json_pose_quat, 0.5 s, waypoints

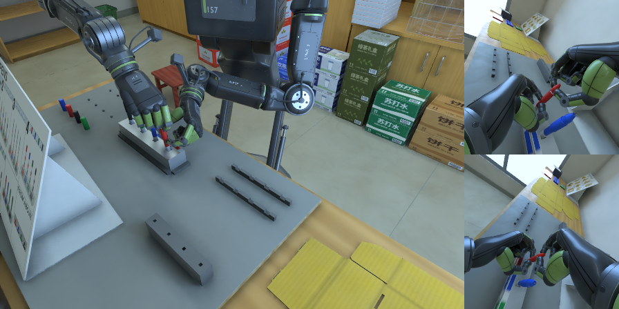R 495 -35 943, -4 5 -100, 51 86 2, 1, tips 20 35 106, 19 57 108, 7 45 62, -10 43 56, -22 42 51. L 495 -35 899, 81 -45 -39, -48 -88 0, 0, tips 18 -35 106, 18 -56 109, 6 -45 63, -10 -43 55, -22 -42 51. Base. Camera 981 314 1361, -71 -26 -66, -32 95 -3
{"right": {"position": [0.495, -0.035, 0.943], "rotation": [0.025, -0.263, -0.964, -0.017], "gripper": 0.001, "thumb": [0.020, 0.035, 0.106], "index": [0.019, 0.057, 0.108], "middle": [0.007, 0.045, 0.062], "ring": [-0.010, 0.043, 0.056], "little": [-0.022, 0.042, 0.051]}, "left": {"position": [0.495, -0.035, 0.899], "rotation": [0.139, 0.807, -0.206, 0.536], "gripper": 0.000, "thumb": [0.018, -0.035, 0.106], "index": [0.018, -0.056, 0.109], "middle": [0.006, -0.045, 0.063], "ring": [-0.010, -0.043, 0.055], "little": [-0.022, -0.042, 0.051]}, "base": [0.000, 0.000, 0.000]}

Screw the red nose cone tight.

{"right": {"position": [0.493, -0.038, 0.942], "rotation": [0.025, -0.623, -0.781, -0.009], "gripper": 0.000, "thumb": [0.021, 0.044, 0.102], "index": [0.020, 0.048, 0.103], "middle": [0.007, 0.045, 0.063], "ring": [-0.011, 0.044, 0.055], "little": [-0.021, 0.042, 0.051]}, "left": {"position": [0.494, -0.035, 0.898], "rotation": [0.140, 0.807, -0.205, 0.535], "thumb": [0.021, -0.046, 0.101], "index": [0.022, -0.044, 0.101], "middle": [0.007, -0.045, 0.063], "ring": [-0.010, -0.044, 0.055], "little": [-0.021, -0.041, 0.052]}}
